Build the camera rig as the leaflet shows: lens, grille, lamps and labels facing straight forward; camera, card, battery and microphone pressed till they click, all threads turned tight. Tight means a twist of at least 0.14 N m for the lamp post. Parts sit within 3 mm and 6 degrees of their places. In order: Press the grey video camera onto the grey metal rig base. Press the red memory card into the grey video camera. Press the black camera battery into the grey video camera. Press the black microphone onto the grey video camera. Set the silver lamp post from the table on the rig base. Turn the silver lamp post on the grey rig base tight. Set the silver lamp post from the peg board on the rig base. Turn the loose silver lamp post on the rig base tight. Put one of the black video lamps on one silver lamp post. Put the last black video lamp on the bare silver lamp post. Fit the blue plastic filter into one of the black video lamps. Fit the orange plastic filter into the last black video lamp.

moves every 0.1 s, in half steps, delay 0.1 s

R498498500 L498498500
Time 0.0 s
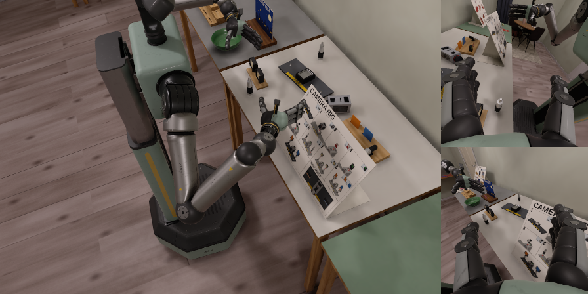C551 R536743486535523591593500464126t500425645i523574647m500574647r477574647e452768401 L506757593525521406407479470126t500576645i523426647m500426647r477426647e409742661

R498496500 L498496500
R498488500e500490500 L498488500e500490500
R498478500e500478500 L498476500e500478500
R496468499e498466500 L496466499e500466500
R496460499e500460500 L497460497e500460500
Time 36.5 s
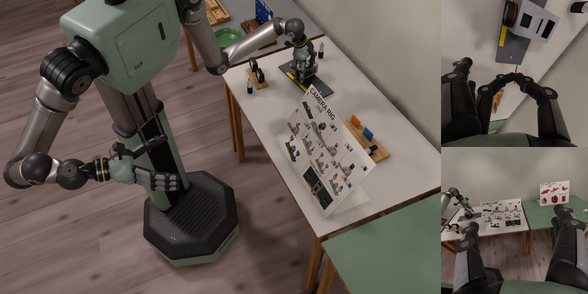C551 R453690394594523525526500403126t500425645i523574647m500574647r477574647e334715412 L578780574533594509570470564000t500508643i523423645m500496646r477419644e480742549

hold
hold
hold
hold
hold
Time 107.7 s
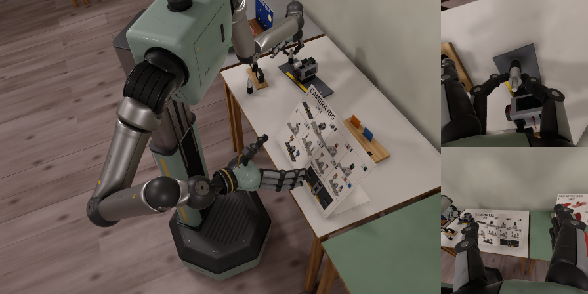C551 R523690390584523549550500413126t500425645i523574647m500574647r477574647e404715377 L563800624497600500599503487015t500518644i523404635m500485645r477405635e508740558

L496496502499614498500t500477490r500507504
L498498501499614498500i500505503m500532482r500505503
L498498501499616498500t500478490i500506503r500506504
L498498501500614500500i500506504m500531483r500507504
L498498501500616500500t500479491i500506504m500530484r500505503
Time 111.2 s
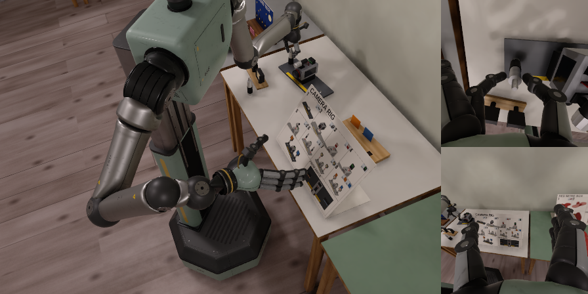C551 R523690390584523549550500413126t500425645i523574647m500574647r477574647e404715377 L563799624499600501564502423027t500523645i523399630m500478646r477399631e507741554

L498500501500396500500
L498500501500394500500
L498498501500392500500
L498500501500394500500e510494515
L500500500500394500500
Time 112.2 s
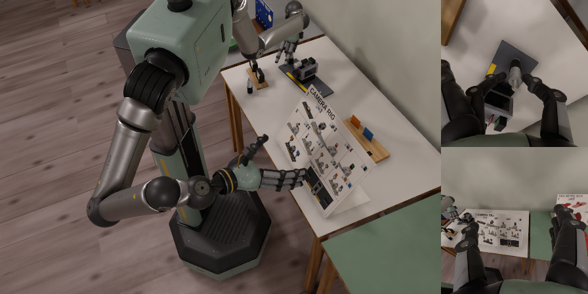C551 R523690390584523549550500413126t500425645i523574647m500574647r477574647e404715377 L564800624499600498543502590027t500523645i523398629m500478646r477399631e515737563

L497498499500478500500
hold
L498500501
hold
Lt500499500m500501500r500498498
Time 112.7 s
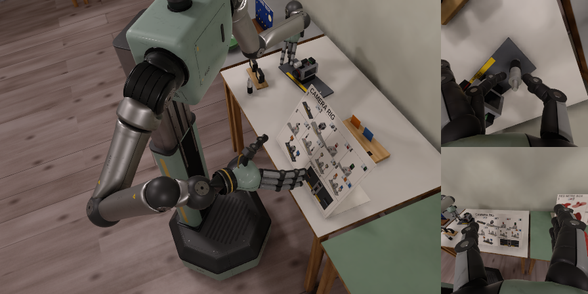C551 R523690390584523549550500413126t500425645i523574647m500574647r477574647e404715377 L563800624499600498533502594027t500523645i523398629m500478646r477399631e515737563

L498498501500504500500t500496500m500504500
L499500503500510500500
L499500503500518500500t500496500m500504500
L498500501500532500500t500497499m500506498r500498498
L497498499500564500500t500487495i500504504m500521491r500501500
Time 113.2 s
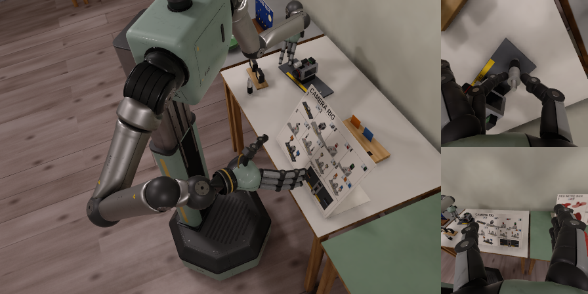C551 R523690390584523549550500413126t500425645i523574647m500574647r477574647e404715377 L564800624498600498544502590020t500520645i523398629m500482646r477400631e515737563

L498498501500596500500t500477489i500506505m500535481r500503503
L498498501500614500500t500474486i500506505m500538477r500505504
L498498501499616498500t500475488i500506505m500536479r500505504
L498496501499614498500t500477489i500506505m500534481r500506504
L496496502500616500500i500507505r500505504
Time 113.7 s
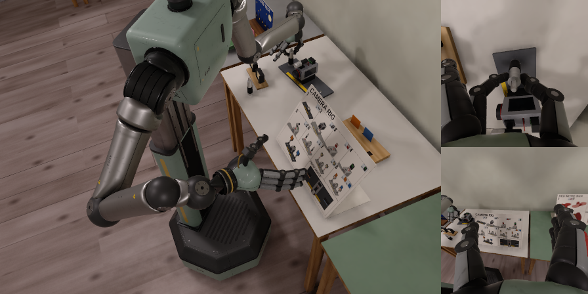C551 R523690390584523549550500413126t500425645i523574647m500574647r477574647e404715377 L563800624497600500600503507015t500517644i523405636m500484645r477407637e510740558

L497496504500616500500t500478490m500533482r500504503
L499496503499616498500t500479490m500532483r500505503
L499496503501614497500i500504503r500502501
L497496504501616497500t500479491i500505503m500531484
L499496503500616500500i500504502r500502501
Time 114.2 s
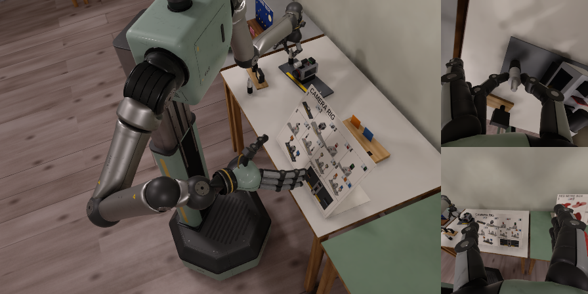C551 R523690390584523549550500413126t500425645i523574647m500574647r477574647e404715377 L563800624499600502551502414015t500518644i523412641m500485645r477412641e507741554

L499498503500614500500t500480491i500501500m500530484r500504502
L499498503500616500500i500501500m500529485
L499498503499614498500t500481492i500504502m500527486r500504502
L499498503499614498500m500526487r500504502
L498498501500614500500t500482492i500505502r500504502
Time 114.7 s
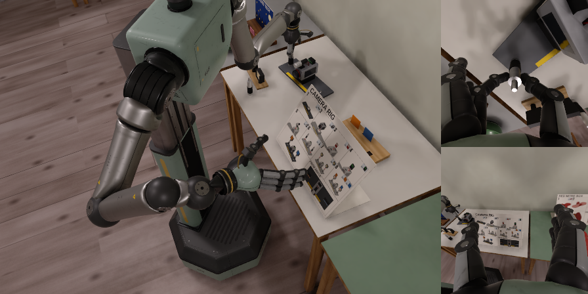C551 R523690389584523549550500413126t500425645i523574647m500574647r477574647e404715377 L563800624501600501457502410015t500518644i523417643m500485645r477417643e508742553

L498498501500616500500m500526488
L498498501500614500500
L498498501500614500500i500502501m500525488r500502501e521492521
L498498501498608501500t500483493
L498498501498566501500m500524488
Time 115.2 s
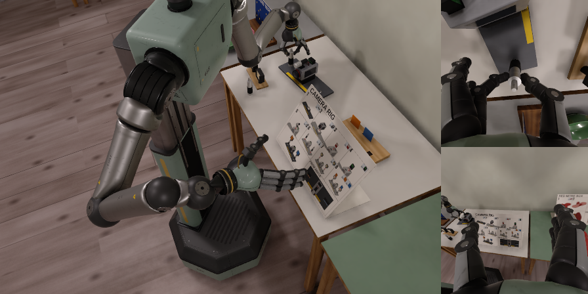C551 R523690390584523549550500413126t500425645i523574647m500574647r477574647e404715376 L563800624502600500400502505015t500518644i523422645m500484646r477421645e512740556

Lt500484493m500524489
L498498501500502500500
hold
Lt500488495m500518492
L498498501500494500500t500496499m500506498
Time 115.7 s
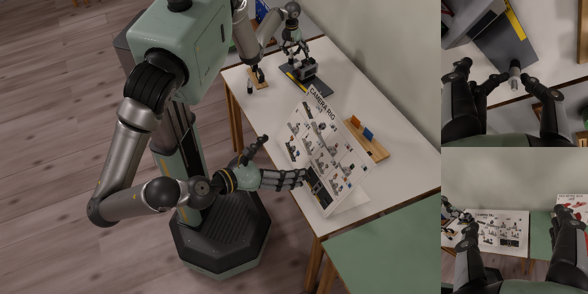C551 R523690390584523549550500413126t500425645i523574647m500574647r477574647e404715376 L563800624502600499401502516015t500518644i523422645m500484646r477421645e512740557

L498498501500488500500t500501500m500500501
L498498501500482500500m500499500
L498498501500472500500t500501500
L498500501500438500500m500500499
L498500501499404498500t500502499m500498499
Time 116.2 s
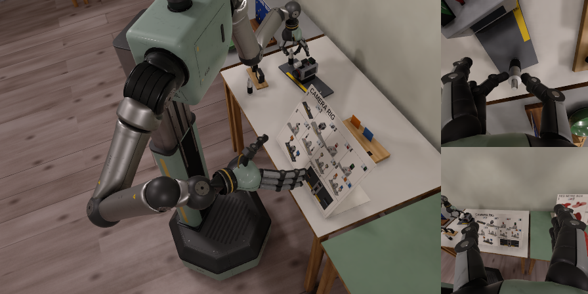C551 R523690390584523549550500413126t500425645i523574647m500574647r477574647e404715376 L563800625502600500401502486020t500520644i523422645m500482646r477421645e511740556

L499498498499388498500
L498498501500384500500t500502499m500498500
L498500501500386500500t500501500
L498500501500384500500i500495498r500496498
L498498501500384500500i500486493m500498501r500487492
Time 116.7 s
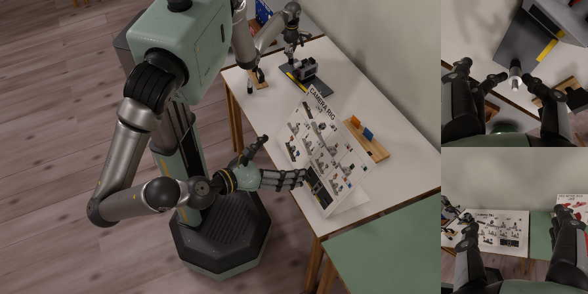C551 R523690389584523549550500413126t500425645i523574647m500574647r477574647e404715376 L563800624501600501456501410024t500522644i523422645m500480646r477421645e509741553

L498498501502386499500t500501501i500486492r500486492
L498500501502386499500i500487492r500487491
L498500501500384500500i500491493r500488491
L498498501500384500500i500491493m500499500r500490492
L498498501500384500500i500496496
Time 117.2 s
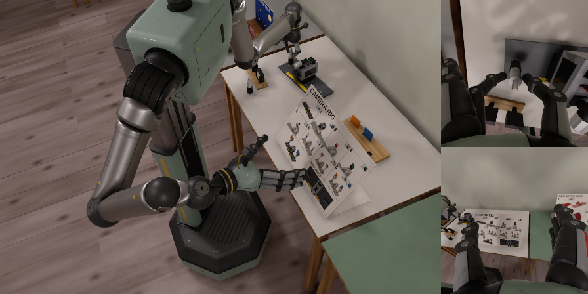C551 R523690390584523549550500413126t500425645i523574647m500574647r477574647e404715376 L563800625499600502568502427027t500523645i523404635m500479647r477401632e507741554

L497500499500384500500i500492493
L497500499500384500500
L498498501500386500500
L500498500500384500500i500497497
L500500500500384500500e517490516
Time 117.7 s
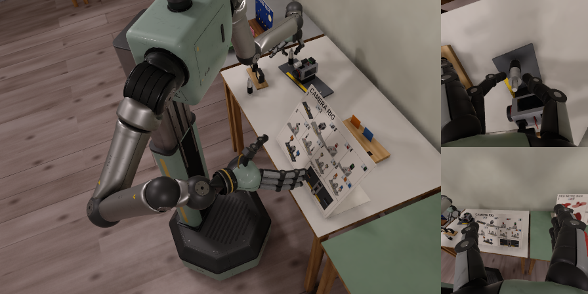C551 R523690390584523549550500413126t500425645i523574647m500574647r477574647e404715376 L563800624498600500596502527027t500523645i523398630m500478647r477398630e511740559

L498500501498384501500i500498498
L498498501498382501500
L500498500500392500500
L500500500500432500500
L498500501
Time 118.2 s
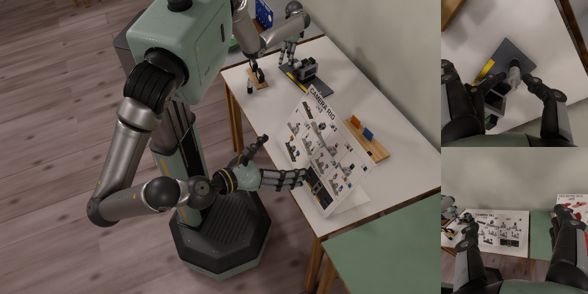C551 R523690390584523549550500413126t500425645i523574647m500574647r477574647e404715377 L564800624499600498533502594027t500523645i523399631m500478647r477398630e516737563

hold
L496498502500500500500
L498498501500502500500t500499500i500498498m500502500
L497496499500506500500t500495500m500505500
L497496499501512502500t500492500m500508500
L497498499501520502500i500498498m500505500
